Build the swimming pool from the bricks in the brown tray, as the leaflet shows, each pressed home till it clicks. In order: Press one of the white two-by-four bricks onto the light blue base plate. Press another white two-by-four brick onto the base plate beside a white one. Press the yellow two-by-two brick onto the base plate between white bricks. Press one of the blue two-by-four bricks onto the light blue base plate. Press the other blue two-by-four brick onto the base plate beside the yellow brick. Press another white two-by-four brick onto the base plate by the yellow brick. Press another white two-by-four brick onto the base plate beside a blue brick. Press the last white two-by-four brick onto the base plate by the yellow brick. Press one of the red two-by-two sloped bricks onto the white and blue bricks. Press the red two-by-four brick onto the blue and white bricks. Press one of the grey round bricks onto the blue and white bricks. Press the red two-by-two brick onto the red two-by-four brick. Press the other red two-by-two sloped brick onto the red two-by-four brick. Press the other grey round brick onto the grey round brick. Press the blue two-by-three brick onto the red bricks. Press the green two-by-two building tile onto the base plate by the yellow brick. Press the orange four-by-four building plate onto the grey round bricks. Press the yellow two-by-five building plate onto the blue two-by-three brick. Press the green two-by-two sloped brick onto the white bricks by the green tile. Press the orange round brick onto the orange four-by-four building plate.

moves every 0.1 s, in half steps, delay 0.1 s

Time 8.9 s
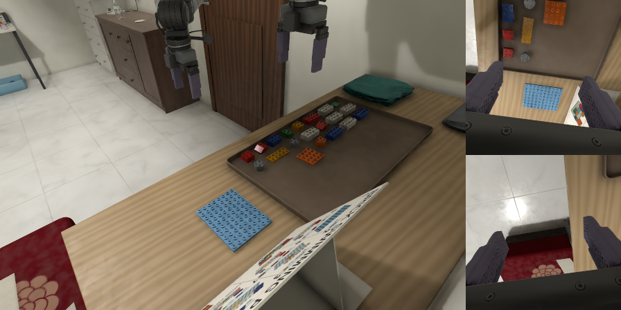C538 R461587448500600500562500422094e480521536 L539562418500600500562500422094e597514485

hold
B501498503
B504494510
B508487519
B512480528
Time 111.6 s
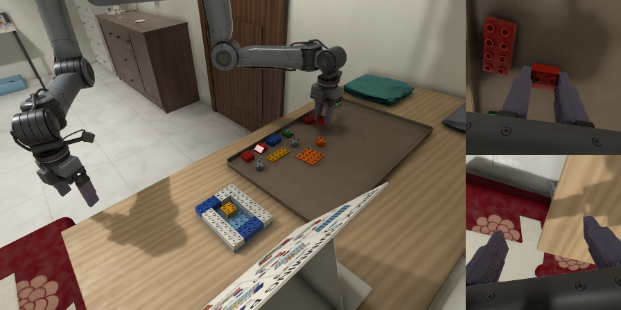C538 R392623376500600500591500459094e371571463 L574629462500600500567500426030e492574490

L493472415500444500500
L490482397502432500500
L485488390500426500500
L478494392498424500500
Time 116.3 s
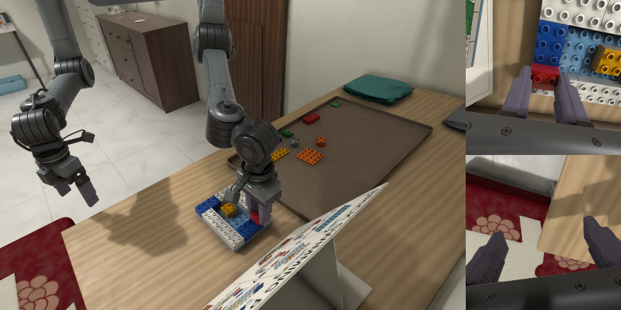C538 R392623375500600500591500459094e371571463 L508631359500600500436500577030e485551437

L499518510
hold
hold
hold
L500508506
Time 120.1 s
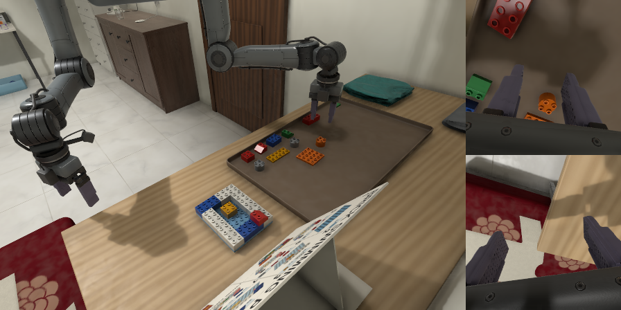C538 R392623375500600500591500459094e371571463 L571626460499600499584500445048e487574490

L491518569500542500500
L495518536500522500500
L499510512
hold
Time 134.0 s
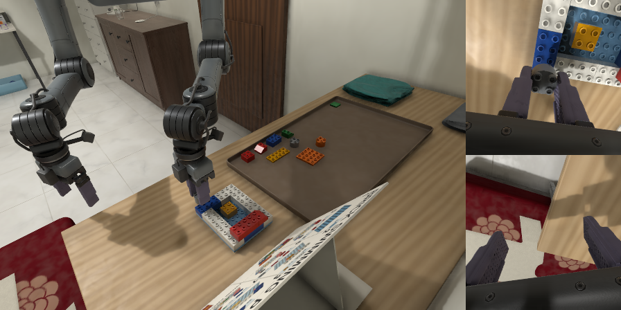C538 R392623375500600500591500459094e371571463 L472625370500600500564500423030e484566460

L500530500
L500520500
L500510500
hold
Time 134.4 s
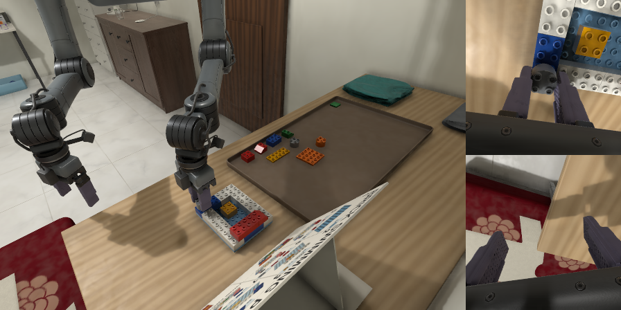C538 R392623375500600500591500459094e371571463 L473630371500600500564500424030e485566459

L498502500
hold
L500502500
L500504502
L500506502
L500512504
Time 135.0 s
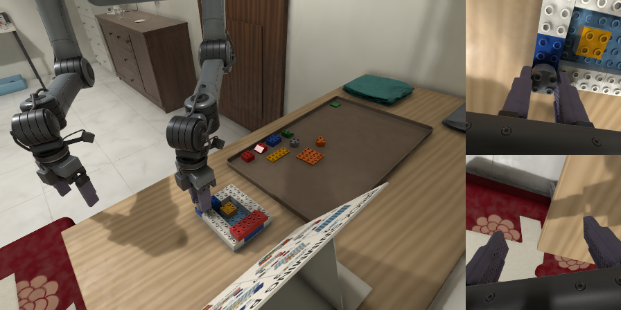C538 R392623375500600500591500459094e371571463 L472631371500600500564500423030e485566459

L502516506
L501518508
L501518510
hold
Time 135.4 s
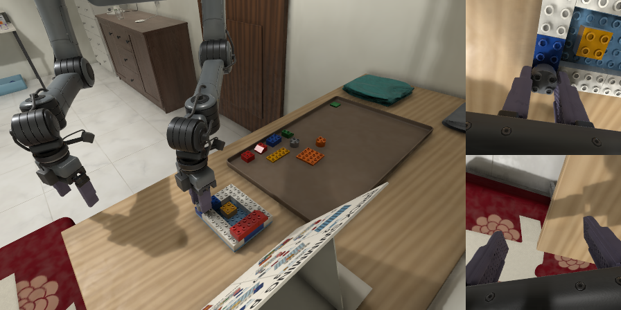C538 R392623375500600500591500459094e371571463 L473632371500600500564500423030e485566460

hold
L502508504
L500502502502500498511
L500500500
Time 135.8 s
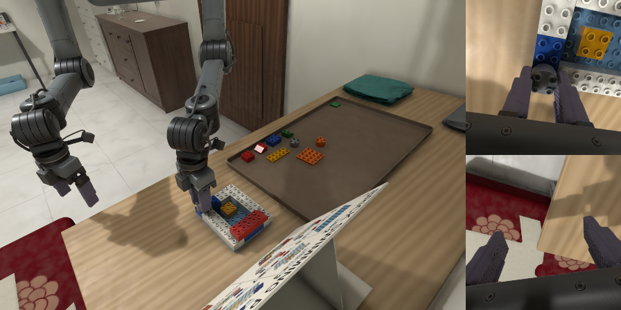C538 R392624375500600500591500459094e371571463 L472632371500600500564500423030e485566460

L500500500500500500500
hold
hold
hold
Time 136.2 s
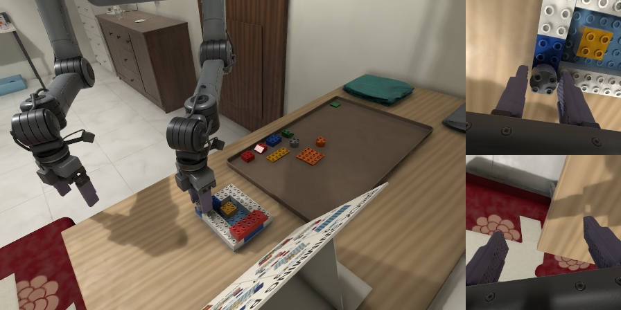C538 R392623375500600500591500459094e371571463 L472632371500600500564500423041e485566459

L500494498
L500476500
L502458500
L512460503
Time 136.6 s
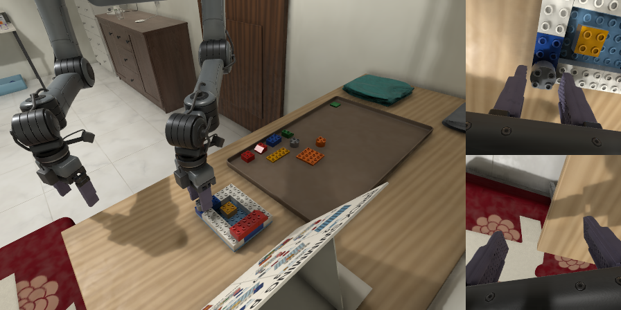C538 R392623375500600500591500459094e371571463 L473628371500600500564500423041e485566460

L527472508500500500507
L562484523
L593494539
L604502558
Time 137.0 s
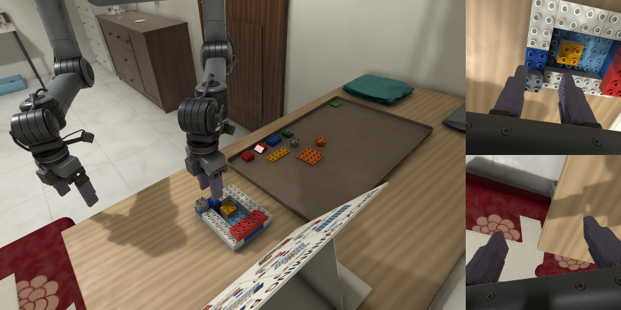C538 R392623375500600500591500459094e371571463 L483622374500600500564500423041e485568463

L597506572502502500500
L578510584
L559514593
L540518605
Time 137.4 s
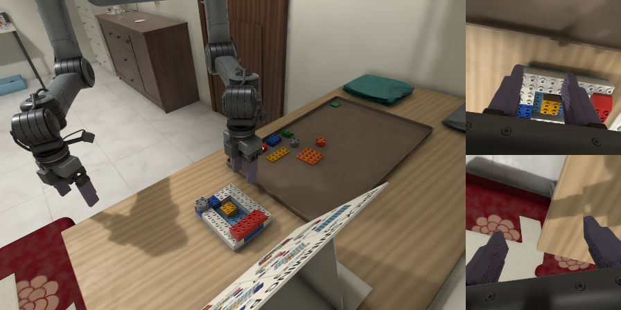C538 R392623375500600500591500459094e371571463 L503624390499600500563500423048e487572476

L523518616
L503518619
L489518610500502500500
L488518575
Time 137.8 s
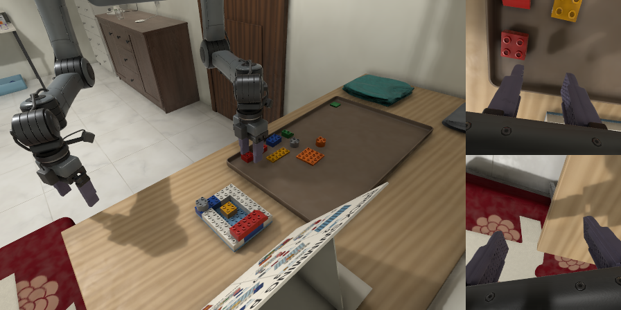C538 R392623376500600500591500459094e371571463 L507628416500600500563500423048e481574498

L495516540
L497508512
hold
hold
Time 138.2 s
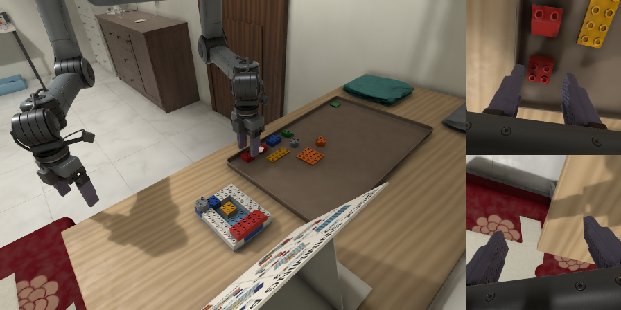C538 R392623375500600500591500459094e371571463 L505630424500600500563500422048e479573509

hold
L500506500
L500514500
L500520500
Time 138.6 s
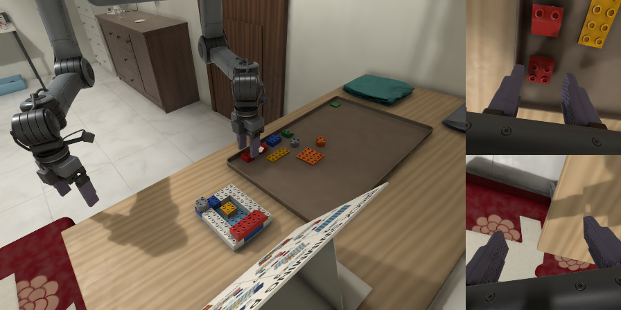C538 R392623375500600500591500459094e371571463 L505631424500600500563500422048e479573509

L502520500500500498490
L500512500
L500504500
hold
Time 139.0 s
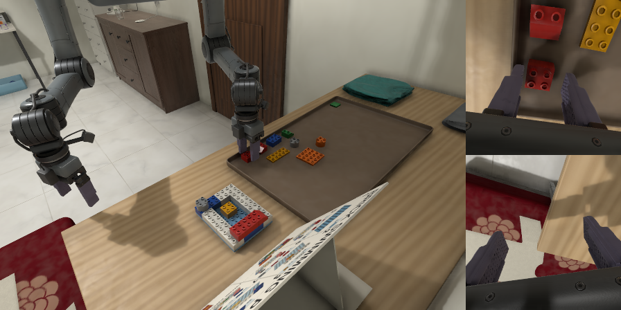C538 R392623376500600500591500459094e371571463 L506634424500600500563500422045e482573509

hold
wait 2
L500506500
L500512500
L500512500
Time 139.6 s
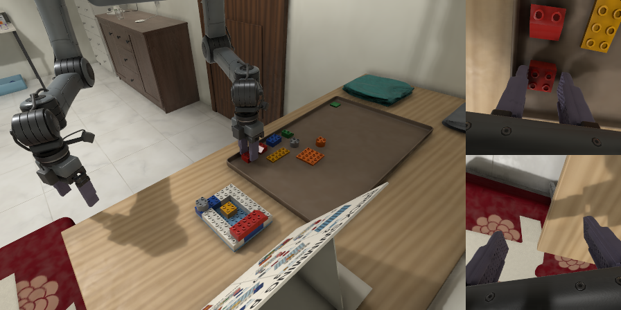C538 R392623375500600500591500459094e371571463 L506635424500600500563500422038e482573510

L500508500500500502484
hold
hold
L500500500
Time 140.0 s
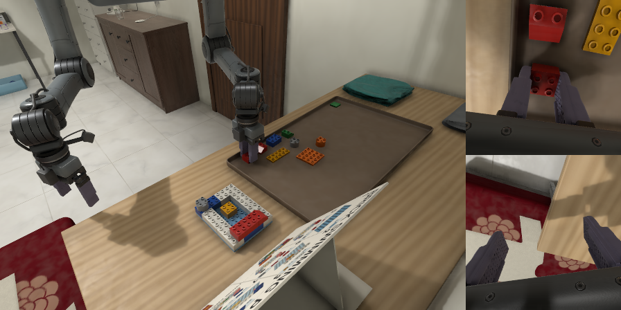C538 R392623375500600500591500459094e371571463 L505637424499600500563500422031e482573509

L500498500
L500482498
L500466494
L498456472
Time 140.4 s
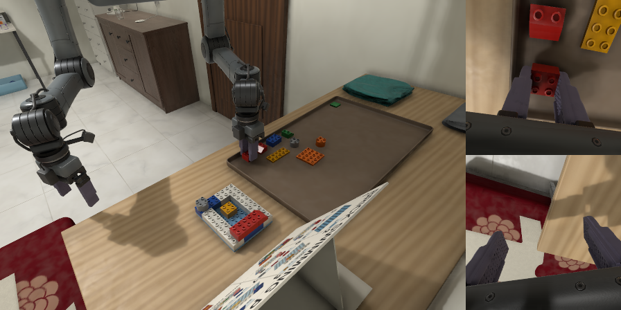C538 R392623376500600500591500459094e371571463 L506634424500600500563500422030e482573509

L496452444
L499456408
L499464386
L498472375500498498500
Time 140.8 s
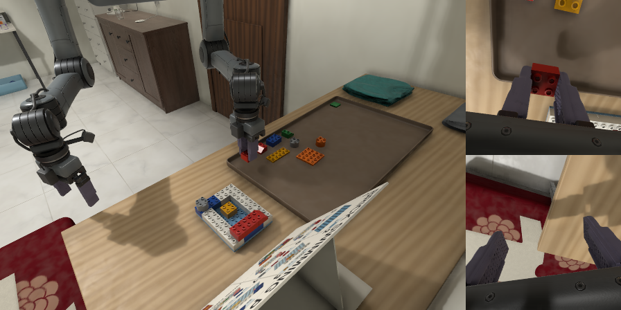C538 R392624376500600500591500459094e371571463 L505625408499600500563501422030e481574497

L496482375
L498490375
L498494375
L498498375
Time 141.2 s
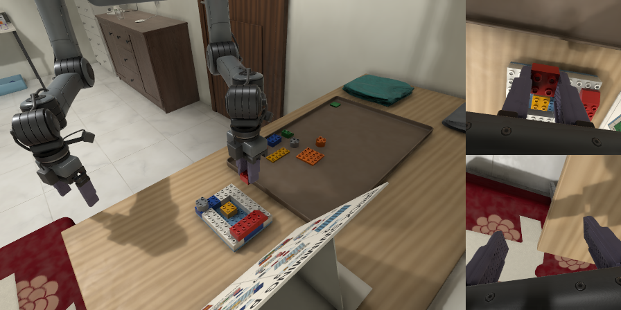C538 R392623376500600500591500459094e371571463 L504621380500600501564501423030e489571471

L497504381
L496508403498498502500
L497510432
L499512466498500500500
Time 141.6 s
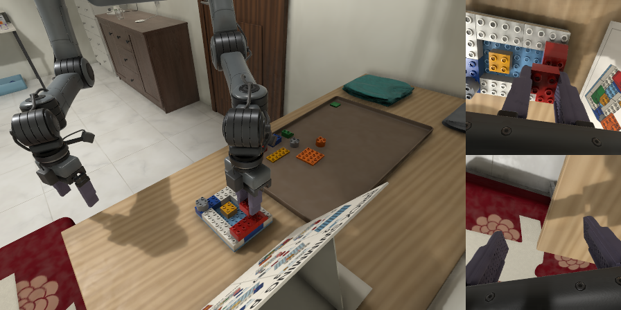C538 R392623375500600500591500459094e371571463 L503622357500600501564501423030e495558447

L499512490
L498508500
hold
hold
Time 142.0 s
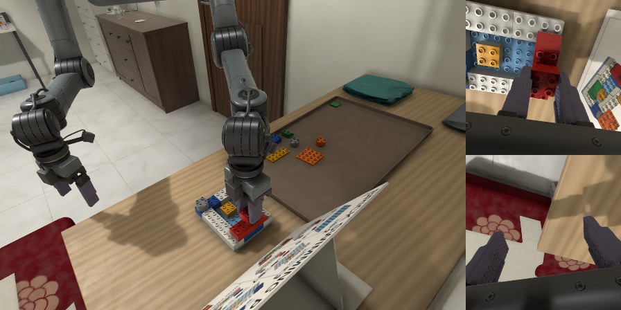C538 R392624376500600500591500459094e371571463 L502624354500600500564500423030e496555442

L500508500
L500514502
L500512502
hold
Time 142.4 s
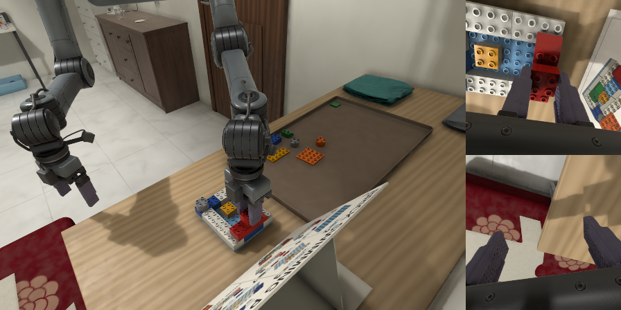C538 R392623375500600500591500459094e371571463 L502625354500600500564500423030e496554442

L498504500
hold
L500502500
hold
L502504502
L500506502
L500512504
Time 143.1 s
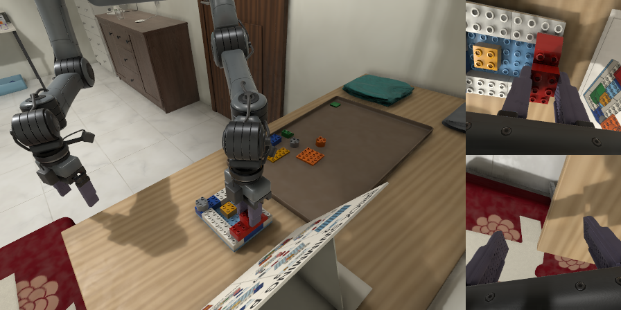C538 R392623375500600500591500459094e371571463 L502626354500600500564500423030e496554442

L500516506
L499520508
L499520510
hold
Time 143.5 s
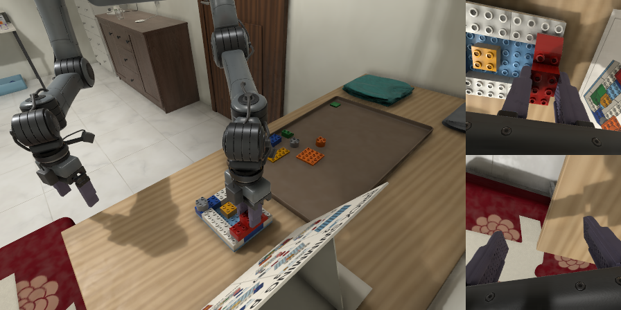C538 R392623375500600500591500459094e371571463 L502627354500600500564500423030e497555442

hold
L500510506
L500502502500500500511
L500500500
hold
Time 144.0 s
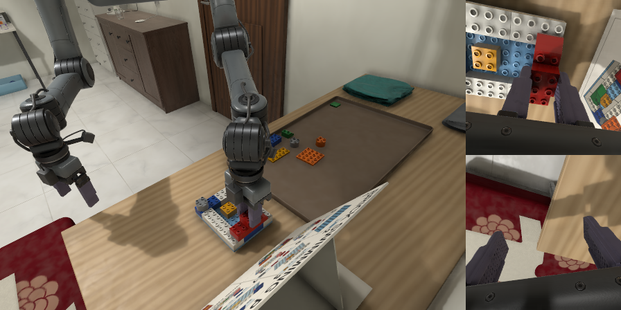C538 R392624375500600500591500459094e371571463 L502627354500600500564500423030e497555442

hold
hold
hold
L500496500
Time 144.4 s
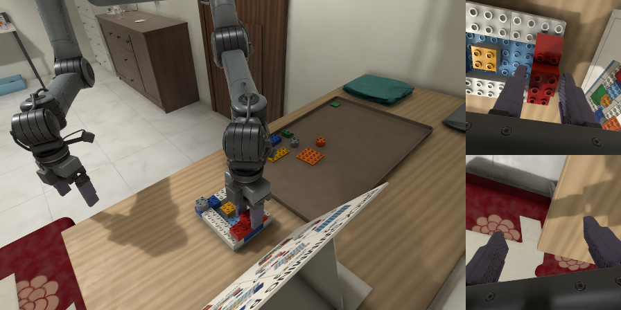C538 R392623375500600500591500459094e371571463 L502627354500600500564500423041e497554442

L500482500
L500466500
L500466500
L502474506500500500507
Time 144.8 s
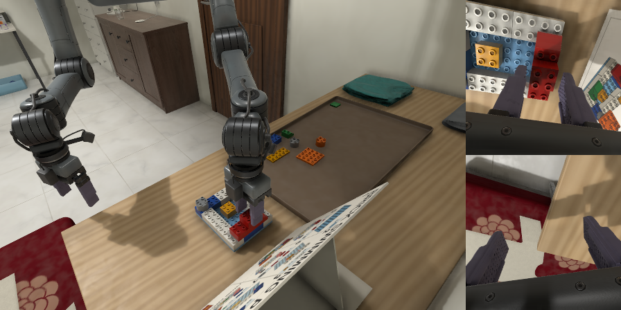C538 R392623375500600500591500459094e371571463 L502623354500600500564500423041e496555443

L504482530
L507490561502498500500
L515498593
L519504618500498500500
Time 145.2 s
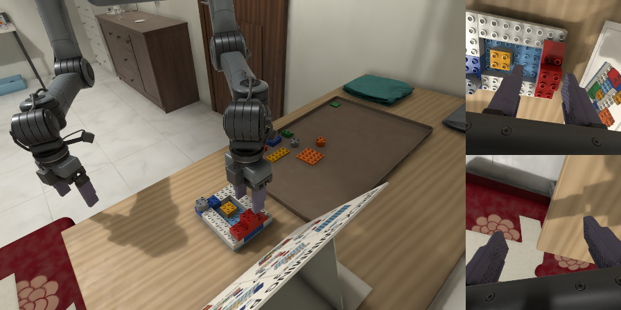C538 R392623375500600500591500459094e371571463 L503618361500600500565500424048e494560450

L522512630500498500500
L522518632502498500500
L522522632502498500500
L520524632500498500500
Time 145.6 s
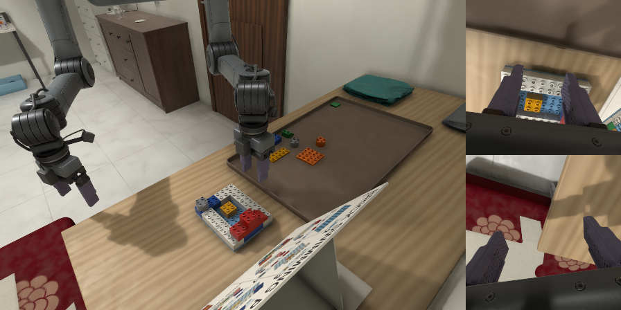C538 R392623376500600500591500459094e371571463 L509620388500600500566500425048e488572475

L520528632500498500500e465510616
L520528630502498500500
L521526620502498500500
L518522604
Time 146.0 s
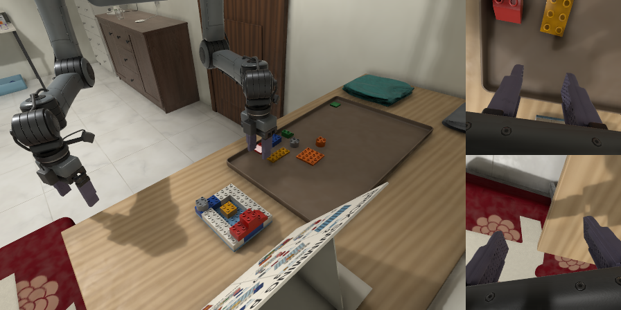C538 R392624376500600500591500459094e371571463 L514626418500600500567500426048e480574500

L510518571500498500500
L505514537
L503508510
hold
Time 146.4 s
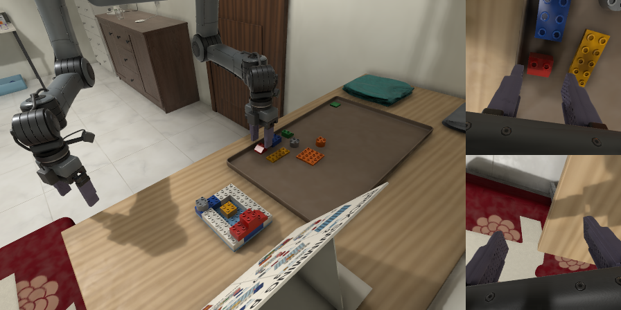C538 R392624376500600500591500459094e371571463 L517630434500600499568500427048e473572512

L500500500
hold
hold
hold
L500506498
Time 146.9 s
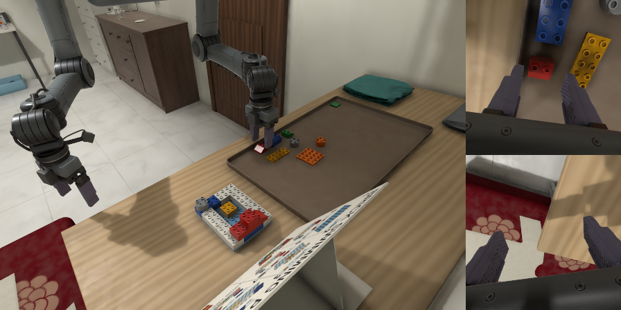C538 R392623375500600500591500459094e371571463 L517630434500600500568500427048e474572512

L500512498
L500518498
L500520500500500500490
L500514500
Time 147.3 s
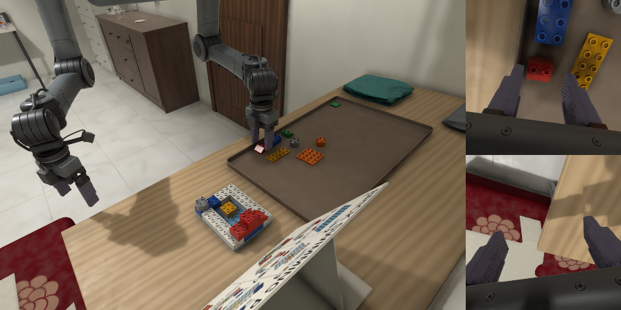C538 R392623375500600500591500459094e371571463 L517633434500600500568500427048e475572512

hold
hold
hold
L500506500
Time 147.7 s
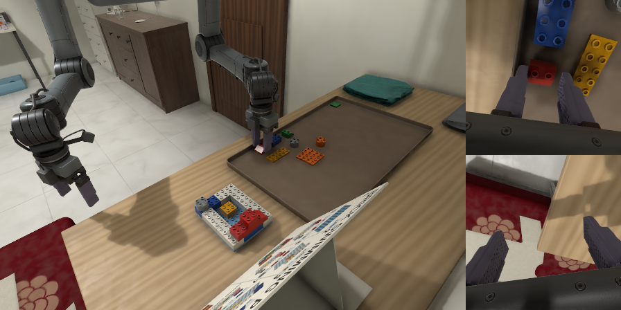C538 R392623375500600500591500459094e371571463 L517635434500600500568500427038e476572513

L500510500
L500510500
L500508500500500500484
hold
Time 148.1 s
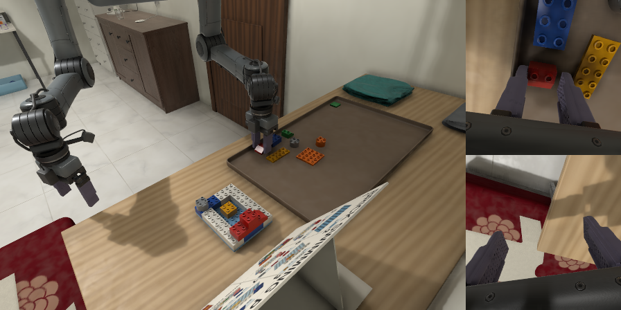C538 R392623375500600500591500459094e371571463 L517637434500600500568500427038e477572513

hold
hold
hold
hold
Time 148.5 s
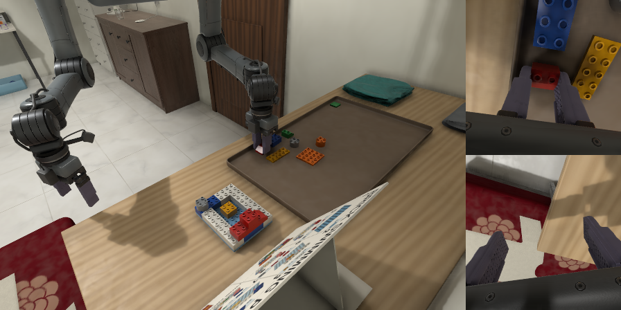C538 R392623375500600500591500459094e371571463 L517637434500600500568500427031e477572513

L500498500
L500484500
L500470498
L505464490
L514464475
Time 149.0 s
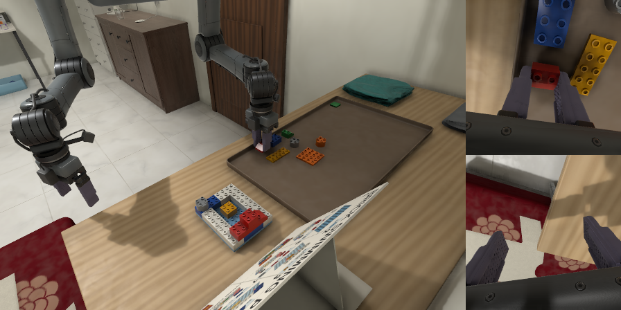C538 R392623376500600500591500459094e371571463 L517633434500600500568500427030e475572512

L533466438
L548468405500502498500
L549468383
L542470379500502500500
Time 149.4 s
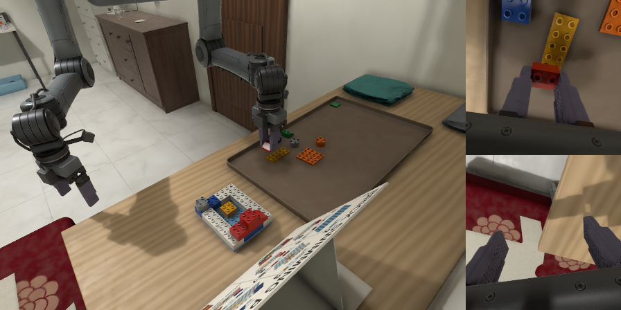C538 R392624376500600500591500459094e371572463 L523626421500600500567500426030e480574499

L525472382
L509474382500502500500
L493478387
L479482390498502500500
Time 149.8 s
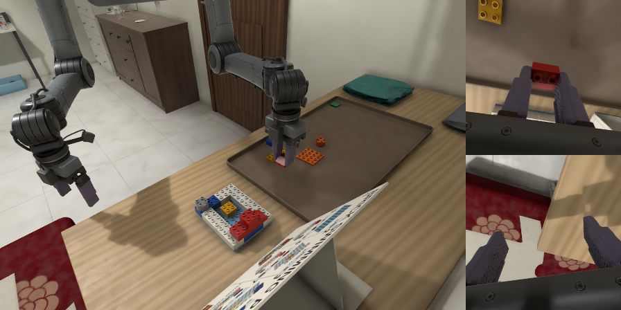C538 R392623375500600500591500459094e371571463 L529620394500600501566501425030e492572475

L462486395
L448488400
L431492402500502500500
L417496405
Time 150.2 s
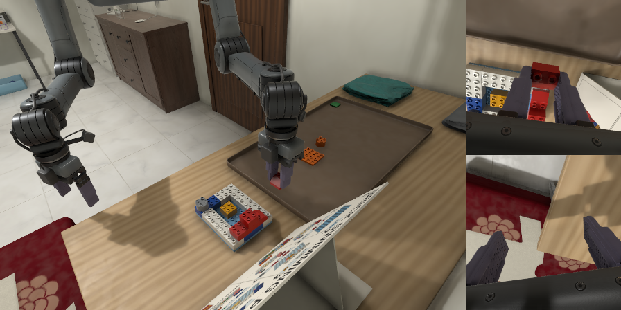C538 R392623375500600500591500459094e371571463 L520616371500600500566500425030e497564457

L408500415498502500500
L411504427
L435510453
L466514475
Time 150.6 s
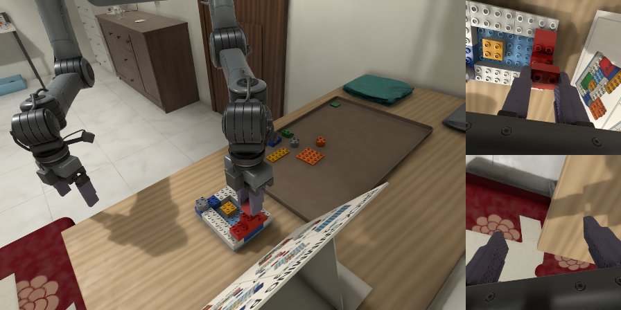C538 R392623375500600500591500459094e371571463 L501616352500600500565500424030e495554441

L487514493
L496510500
hold
L500502500
